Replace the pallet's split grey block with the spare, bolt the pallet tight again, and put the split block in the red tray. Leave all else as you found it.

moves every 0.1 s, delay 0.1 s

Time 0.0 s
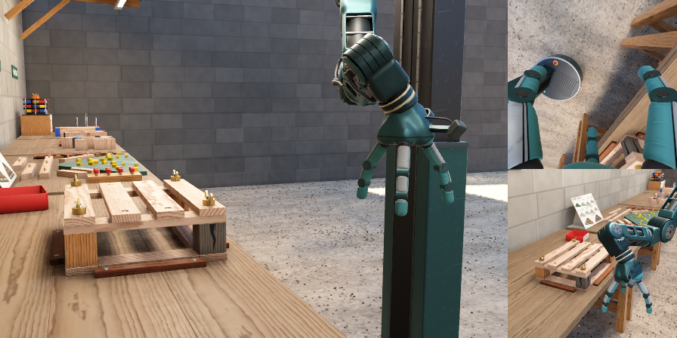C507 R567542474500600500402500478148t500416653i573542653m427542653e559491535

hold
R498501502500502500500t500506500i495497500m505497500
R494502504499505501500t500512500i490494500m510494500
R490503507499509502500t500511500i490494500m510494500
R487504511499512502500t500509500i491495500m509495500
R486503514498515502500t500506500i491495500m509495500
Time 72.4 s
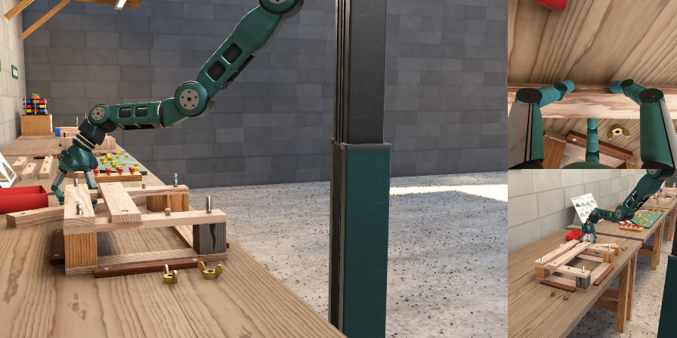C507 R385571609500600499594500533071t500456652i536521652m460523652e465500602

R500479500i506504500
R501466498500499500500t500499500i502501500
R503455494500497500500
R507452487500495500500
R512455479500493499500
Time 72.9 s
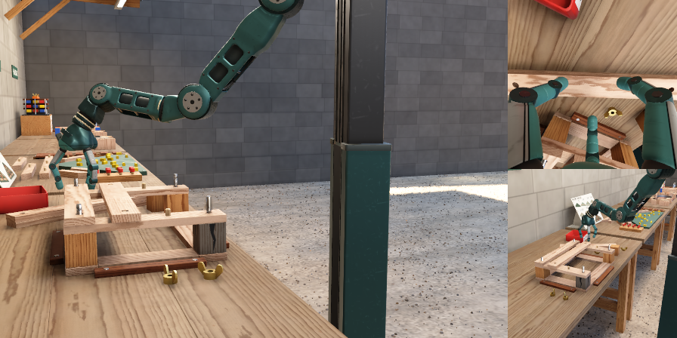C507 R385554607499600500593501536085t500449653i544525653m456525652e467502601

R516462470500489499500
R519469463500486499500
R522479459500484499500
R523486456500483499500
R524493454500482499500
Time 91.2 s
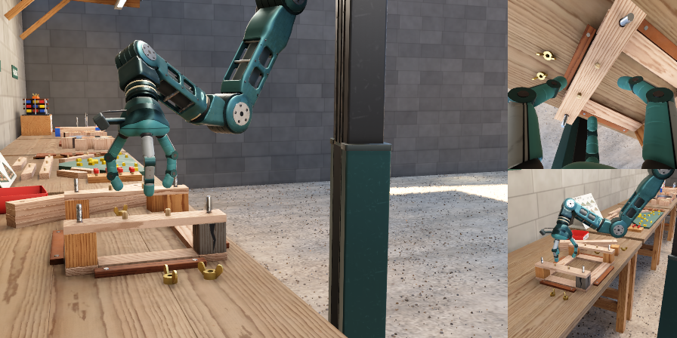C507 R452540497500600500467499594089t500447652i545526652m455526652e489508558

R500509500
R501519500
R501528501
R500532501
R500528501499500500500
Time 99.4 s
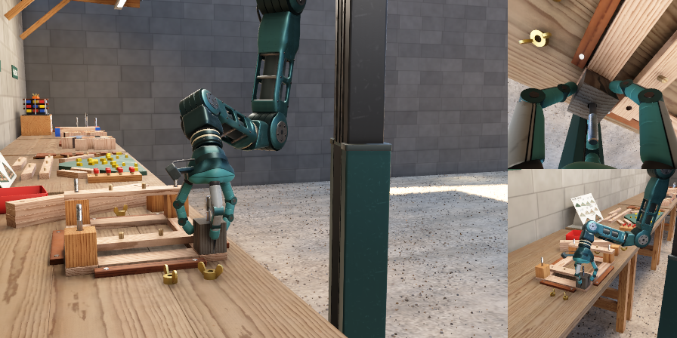C507 R482563505500600500466500594057t500466651i533519652m467519652e511520575

hold
R500492500i487493496
R500479500
R500464500m513493496
R500451500
R500444500
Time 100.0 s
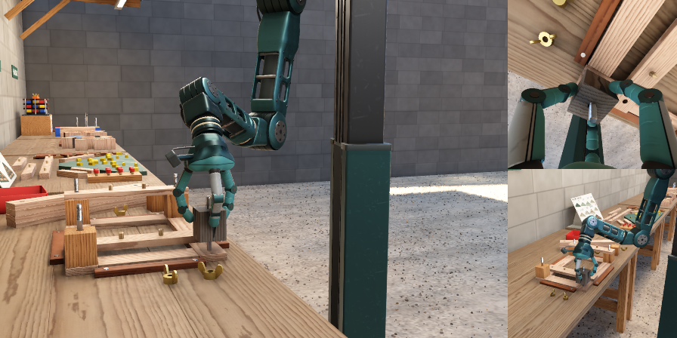C507 R482555505500600500466500594057t500466651i533519652m467519652e510519574

R500442500i487493496
R497448503501502499500i487493496m513493496
R490458509501505499500i487493496m513493496
R480472518500509500500i487493496m513493496
R469486528500514500500i487493496m513493496
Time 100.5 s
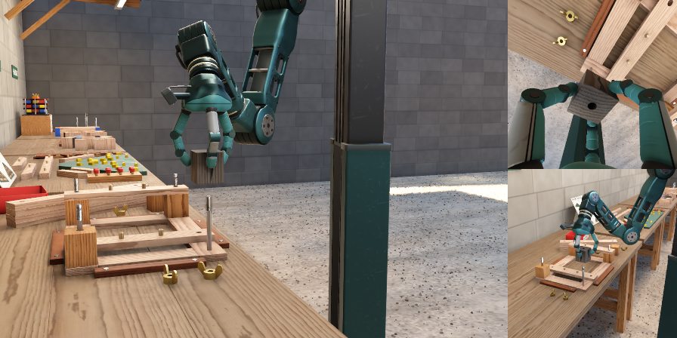C507 R480527506500600500470500595057t500466651i533519652m467519652e502515563

R462496536500518500500i487493496m513493496
R459499539501520500500i487493496m513493496
R459500539501520500500i487493496m513493496
R458500538500519500500i487494496m513493496
R458500538500519501500i487494496m513494496
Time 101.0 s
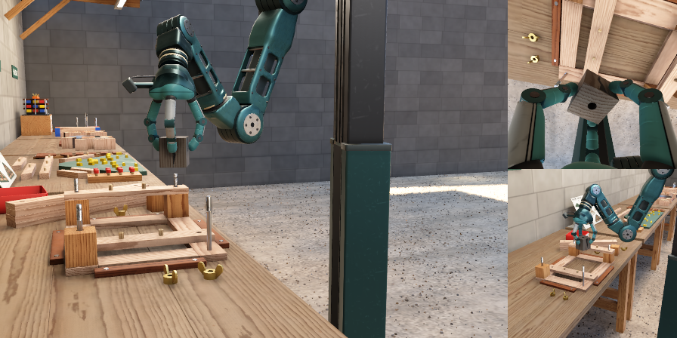C507 R461523524501600500501500600057t500466651i533519652m467519652e495515570

R458500538501520501500i487494496m513494496
R459500539501520500500i487494496m513494496
R460499540501520500500i487494496m513494496
R461499542501520501500i487494496m513494496
R462500543500519501500i487494496m513494496
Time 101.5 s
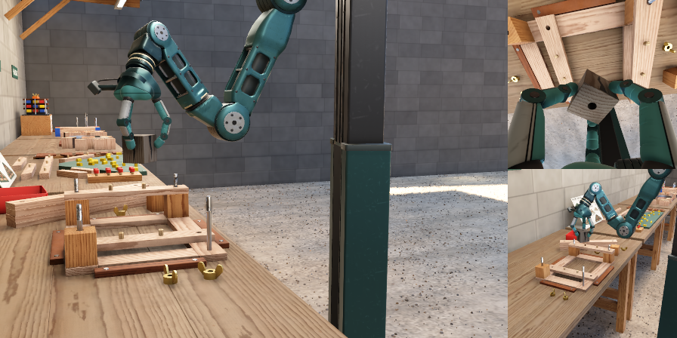C507 R438524545501600500537500593057t500466651i533519652m467519652e487514578

R464500544500519501500i487494496m513494496
R465499545501519501500i487494496m513494496
R467499546501519500500i487494496m513494496
R468500546501519500500i487494496m513494496
R469500547501518501500i487494496m513494496
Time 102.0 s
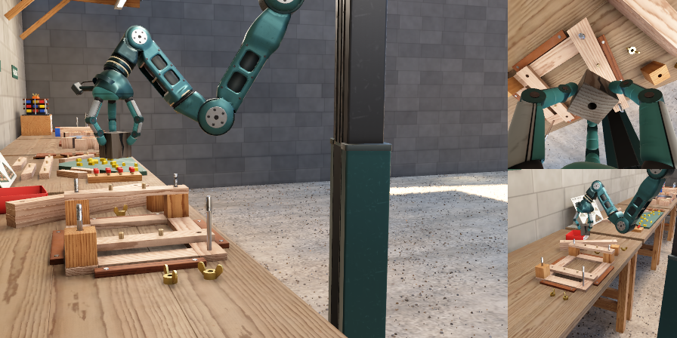C507 R419523569501600500568500574057t500466651i533519652m467519652e478511587

R471499549500518501500i487494496m513494496
R473499550500518501500i487494496m513494496
R475500551501517501500i487494496m513494496
R476500551501517500500i487494496m513494496
R478499552501517500500i487494496m513494496
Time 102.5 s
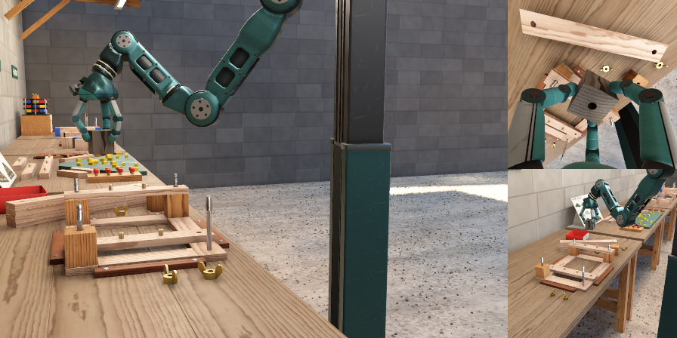C507 R403524596500600500588500547057t500466651i533519652m467519652e471506597

R479500553500516501500i487494496m513494496
R480503553500516501500i487494496m513494496
R482510552501515500500i486494496m513494496
R483518549501515500500i486495496m513494496
R485529543501513501500i486495496m514495496
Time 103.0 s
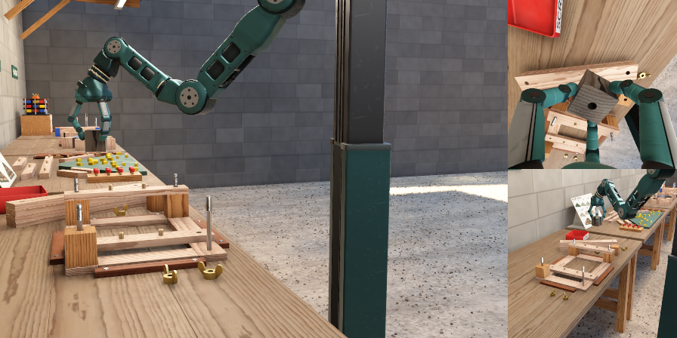C507 R392526624501600499598499519057t500466651i533519652m467519652e465498609

R487539536501511501500i486495496m514495496
R491547527501508501500i486495496m514495496
R493552517501505501500i486495496m514495496
R496554509500503501500i486495496m514495496
R498552503i486495496m514495496
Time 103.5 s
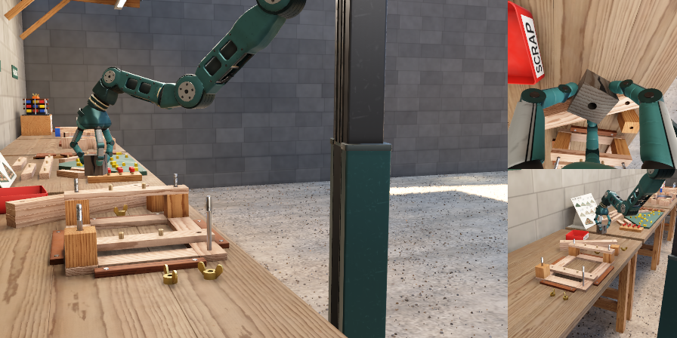C507 R386547642501600500600499500057t500466651i533519652m467519652e463495616

R500543500i486495496m514495496
R500530498i486495496m514495496
R499516498i486495496m514495496
Ri486495496m514495496
R500501499i486495496m514495496
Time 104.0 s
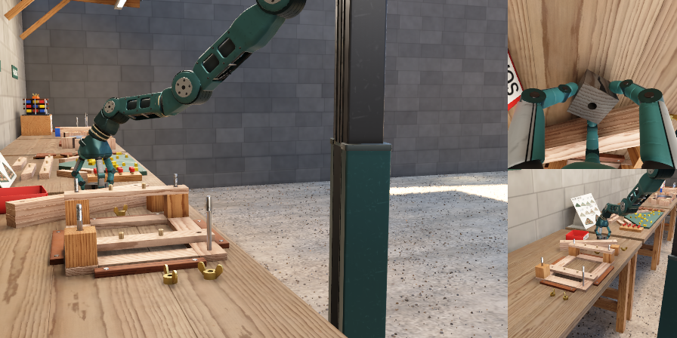C507 R386566643501600499600499499056t500466651i533519652m467519652e461492617

Ri486495496m514495496
Ri486495496m514495496
Rt500502499i493498498m507498498
R500499500t500499500i499500500m501500500
Ri501500500m499500500
Rt500498500i501501500m499501500
R500491500t500498500i502501500m499501500
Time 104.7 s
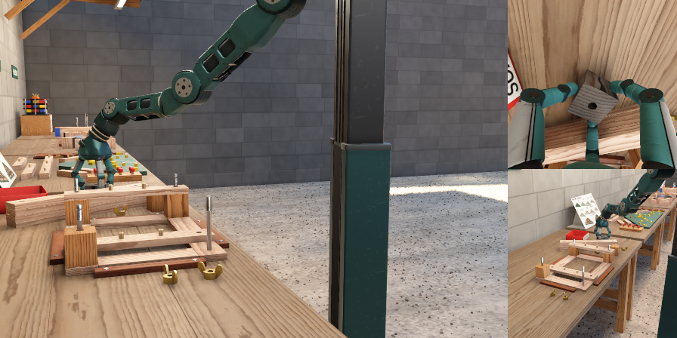C507 R385567643500600500600500499059t500465651i534520652m466520652e461492617

R500477500t500497500i502501500m498501500
R505469497500499500500t500490501i507504500m493504500
R514469493500496500500i505503500m494503500
R526475488500493499500t500493501
R538482484500490499500t500497500
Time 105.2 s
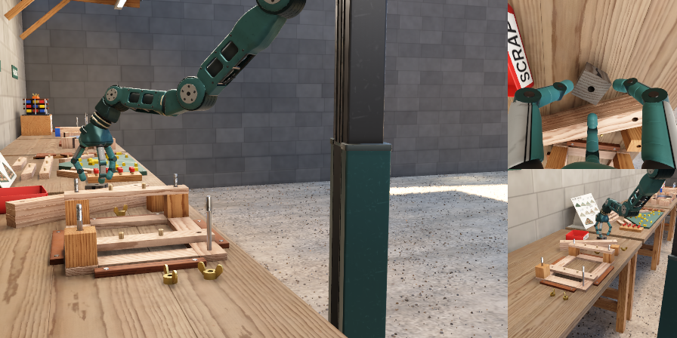C507 R388555642500600500600500502074t500456652i539523652m460523652e466497615

R545489480500488500500t500498500
R548494479500487500500
R548496479500487499500
R548499479499487499500
R548500478499486499500
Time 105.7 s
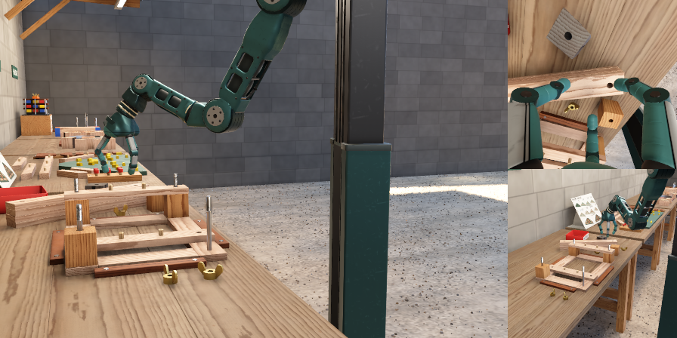C507 R411549632499600501597501523077t500453652i540523652m459524652e485512608

R547501478499486499500
R542501481500488499500
R533501486500491499500
R520501491499495499500
R508501496499498499500
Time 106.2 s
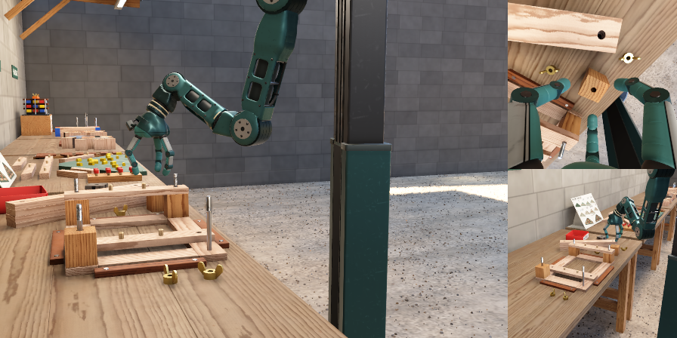C507 R434549622499600501590500543077t500453652i540523652m459524652e502519600

hold
hold
hold
hold
R501510500
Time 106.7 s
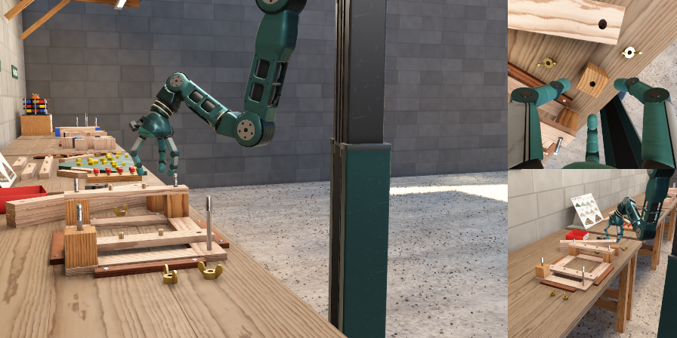C507 R436549621500600500589500545077t500453652i540523652m459524652e504520600

R500521500
R500530500500499500500
R499534500
R500530500
R500522500
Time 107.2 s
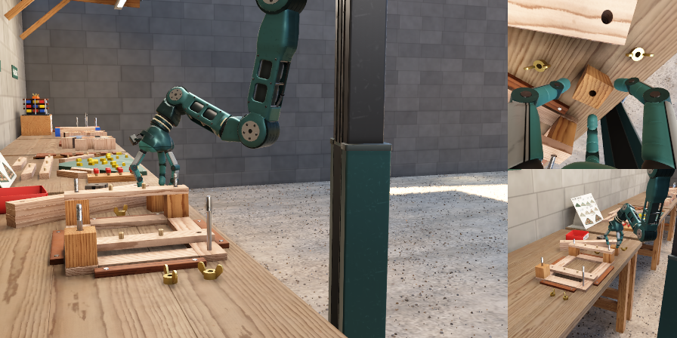C507 R436561621500600500589500546077t500453652i540523652m459524652e507520598

R500511500
hold
hold
Rt500503500i498499500m502499500
Rt500508500i493496500m507496500
Rt500512500i490494500m510494500
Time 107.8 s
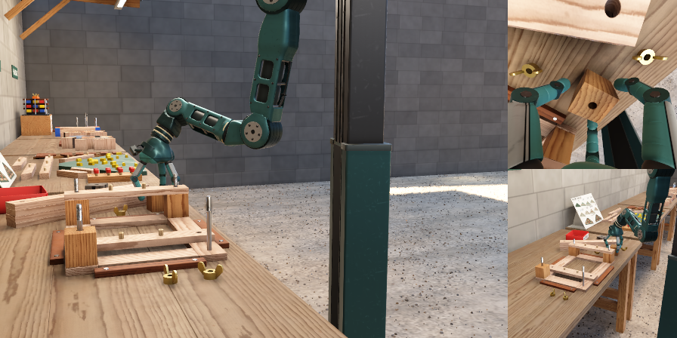C507 R436566621500600500589500546077t500453652i540523652m459523652e508521597

Rt500512500i490494500m510494500
Rt500499500i499500500m501500500
Rt500499499i496498498m504498498
Rt500504498i491495497m509495497
Rt500509498i487492496m513492496
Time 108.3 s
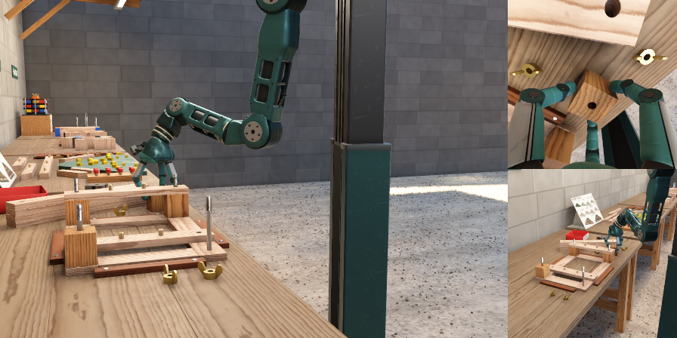C507 R436566621500600500589500546061t500462652i534520652m466520652e508521597

hold
Rt500505499
R500499500
R500494500
R500486500
R500471498500499500500
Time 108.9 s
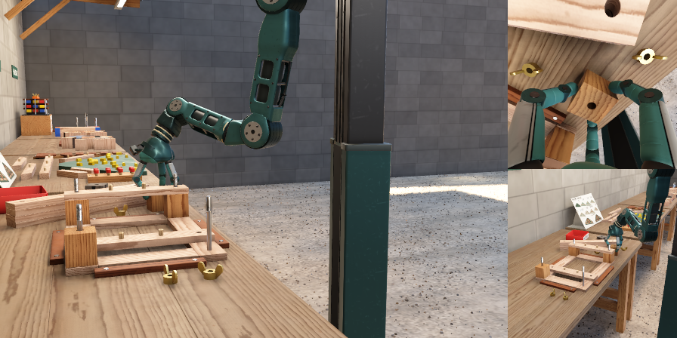C507 R436566621500600500589500546057t500466651i533519652m467519652e508521598

R500457495500498500500
R500449488500496500500
R501450480500494500500
R501457469500490499500
R501466459500487499500
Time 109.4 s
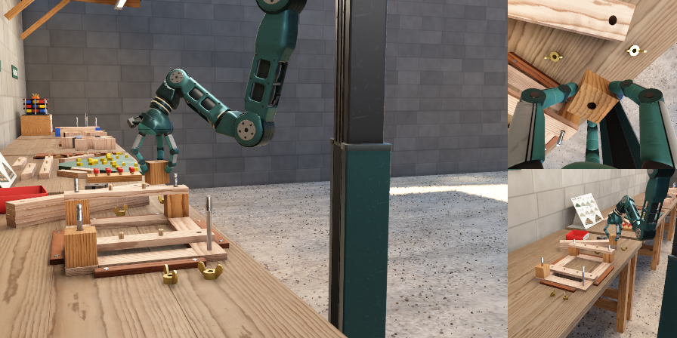C507 R436544616499600500586501551057t500466651i533519652m467519652e503519599

R501476451499485500500i488494496
R502486446499483500500i488494496
R503494444499482499500i488494497m513494497
R505498444500482499500i488494497m513494497
R507500445500482500500i488494497m513494497
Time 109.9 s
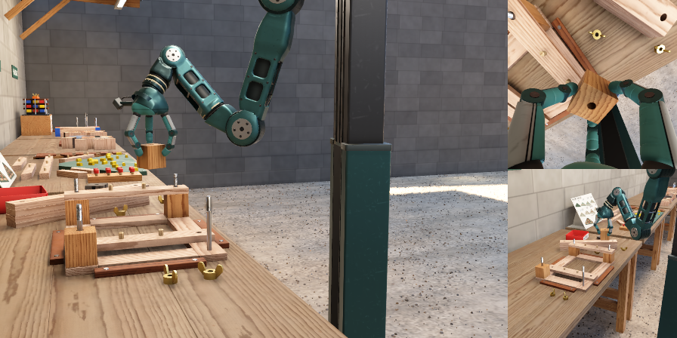C507 R437533590500600500568500573057t500466651i533519652m467519652e498519594

R511501445499482500500i487494496m513494496
R514500446499482500500i487494496m513494496
R517500447499482500500i487494496m513494496
R520500448499482500500i487494497m513494497
R523500449499481500500i487494497m513494497
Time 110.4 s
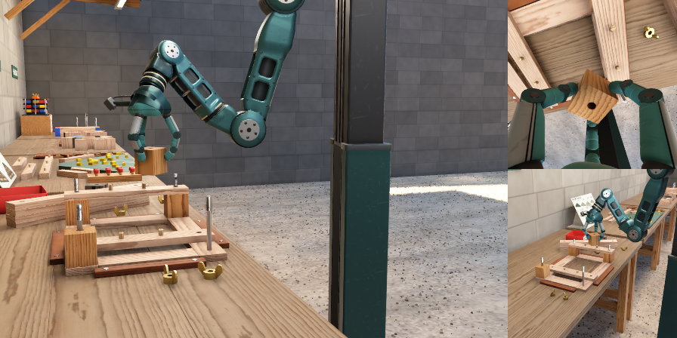C507 R443533561500600501541499591057t500466651i533519652m467519652e499519586

R525500450499481500500i487494496m513494496
R527500451499482499500i487494496m513494496
R529500452499482499500i487494496m513494496
R531500454499482500500i487495496m513494496
R533500455499483500500i487495496m513494496
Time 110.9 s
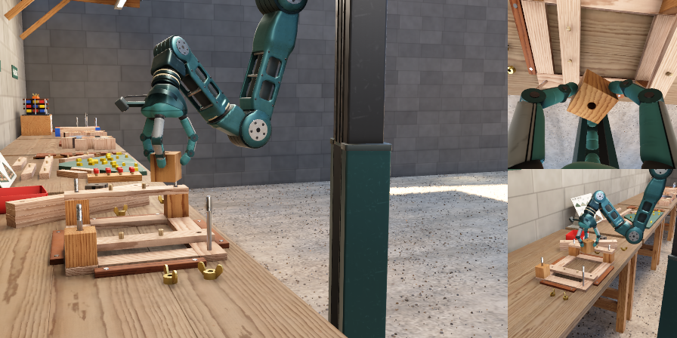C507 R458533534500600501507499600057t500466651i533519652m467519652e501518578

R535500456499483499500i487495496m513495496
R535500457499483499500i487495496m513495496
R534500459499483500500i487495496m513495496
R529500467500486500500i487495497m513495497
R521500476500490499500i487495497m513495497
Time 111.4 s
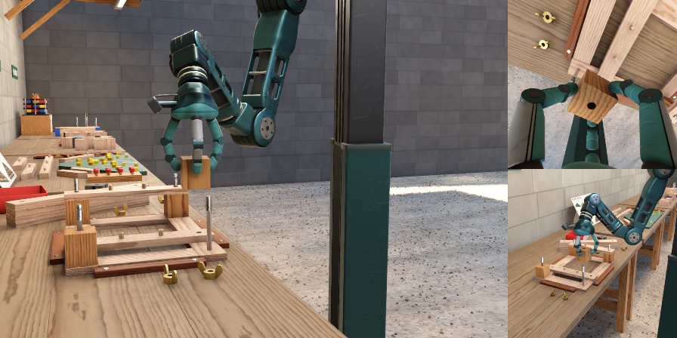C507 R476533511500600501475499597057t500466651i532519652m467519652e503517568

R511499488499495499500i487495497m513495497
R503499496i487495496m513495496
Ri487495496m513495496
Ri487495496m513495496
Ri487495497m513495497
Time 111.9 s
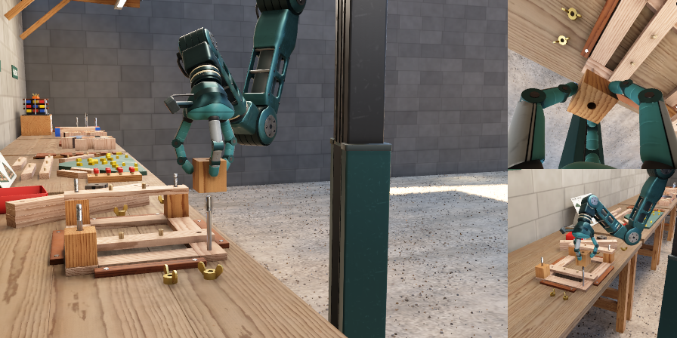C507 R482533504500600500466500594057t500466651i533519652m467519652e504516564

Ri487495497m513495497
Ri487495497m513495497
Ri487495496m513495496
R500500501i487495496m513495496
R500501501i487495496m513495496
